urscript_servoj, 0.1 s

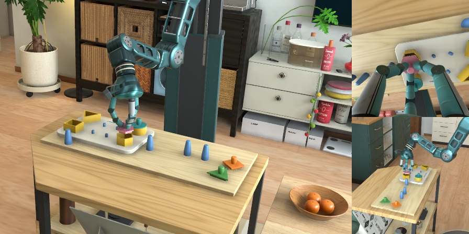R joints 28 16 97 34 -92 123, 479 -165 97, 0 0 -100, -81 -59 0, 11, tips 0 -13 152, 13 8 152, -12 7 151. Torso joints 702. Base. Camera 1721 159 647, -92 -12 -38, -16 98 7
servoj([0.4816, 0.2862, 1.6906, 0.5952, -1.6058, 2.1554])
rq_move(236)
set_thumb([0.000, -0.013, 0.152])
set_index([0.013, 0.008, 0.152])
set_middle([-0.012, 0.007, 0.151])
set_torso([0.702])
set_base([0.000, 0.000, 0.0000])

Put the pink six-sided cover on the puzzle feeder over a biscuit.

servoj([0.4793, 0.2919, 1.6729, 0.5860, -1.5962, 2.1516])
rq_move(255)
set_thumb([0.000, 0.003, 0.143])
set_index([-0.007, -0.001, 0.140])
set_middle([0.005, -0.002, 0.141])
set_base([0.000, 0.000, -0.0002])
